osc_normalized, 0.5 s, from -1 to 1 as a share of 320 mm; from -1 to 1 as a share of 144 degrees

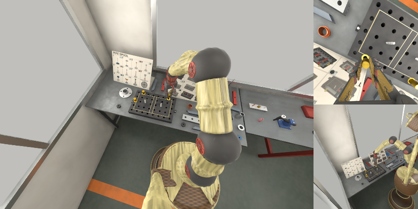R 591 124 106, -1 0 -100, -33 94 0, 23. Base. Camera 45 198 891, 49 3 -87, 7 -100 0

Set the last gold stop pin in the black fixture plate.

[0.000, -0.004, -0.006, 0.000, 0.000, 0.000, 0.80, 0.000, 0.000, 0.000]
